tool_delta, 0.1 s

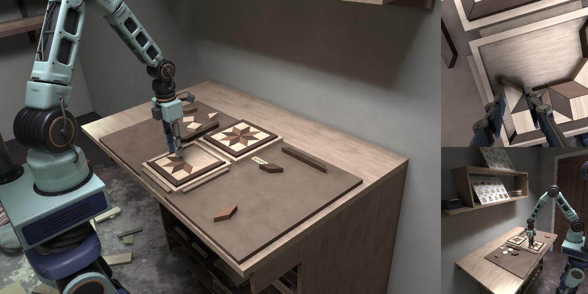R -220 670 1171, 0 100 -1, 60 -1 -80, 36. Base. Camera 736, -5 50 86, 100 10 0

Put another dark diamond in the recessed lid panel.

R506508491500500502499 B500500500
